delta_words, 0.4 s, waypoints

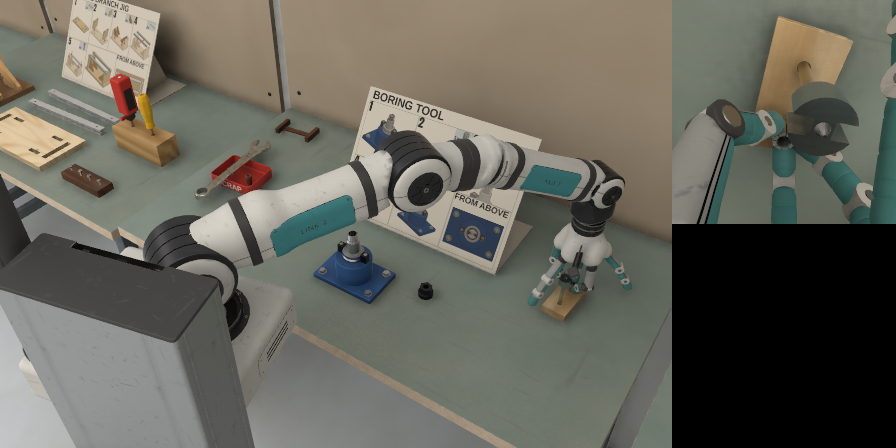R 434 1007 980, 0 100 0, -17 0 99, 12, tips 0 -14 145, 100 -32 140, 9 11 146, -8 11 146, -99 -32 140. Base. Camera 1864, -3 64 76, 100 5 0

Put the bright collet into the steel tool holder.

R up 52 tipaway 0 close 12t500506496i493503504m497496498r503495497l509503505 B500500500
